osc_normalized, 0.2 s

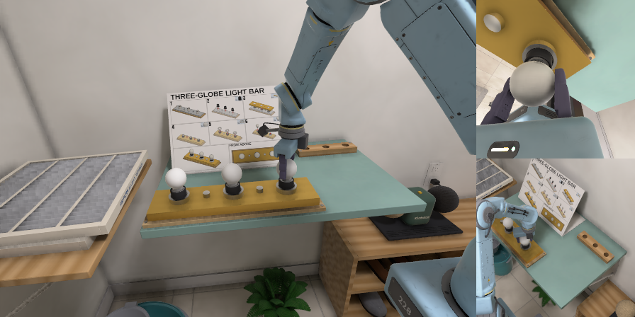R 305 -394 103, 0 0 -100, -54 -84 0, 54. Camera 477 218 432, -4 -90 -43, -100 7 -6

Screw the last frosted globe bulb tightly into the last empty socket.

[-0.032, 0.027, -0.002, 0.008, 0.003, -0.395, -0.23]
